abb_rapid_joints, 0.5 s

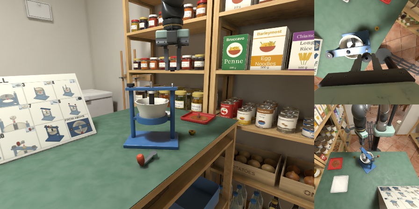R joints 33 28 5 80 -2 72 -151, 530 -285 286, 0 1 -100, -85 -53 0, 29. Torso joints 579. Base. Camera 166 212 292, 65 -73 -22, -75 -66 -2
MoveAbsJ [33.4,28.3,4.6,80.0,-1.9,71.9,-150.6], vmax, fine, tool0;
g_MoveTo 28.7;
Set_torso [578.8];
Set_base [0.0,0.0,0.0];

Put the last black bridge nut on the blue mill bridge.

MoveAbsJ [33.5,28.8,4.6,81.1,-2.0,70.3,-150.8], vmax, fine, tool0;
g_MoveTo 0.1;
Set_base [0.1,0.0,0.0];
